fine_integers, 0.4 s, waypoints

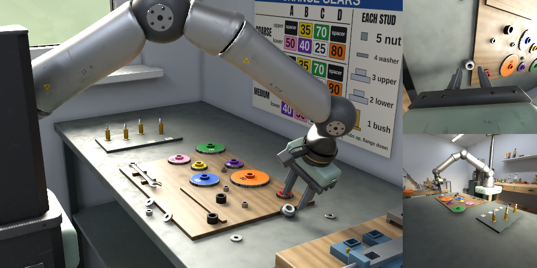R -154 -558 55, 43 1 -90, 89 17 43, 37. Base. Camera -875 54 506, 84 -45 -32, -48 -88 -1
-15409,-55842,5496,17846,21263,4122,3678,0,0,0

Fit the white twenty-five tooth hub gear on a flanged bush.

-14074,-55807,2602,17876,21377,4437,3678,-4,0,0
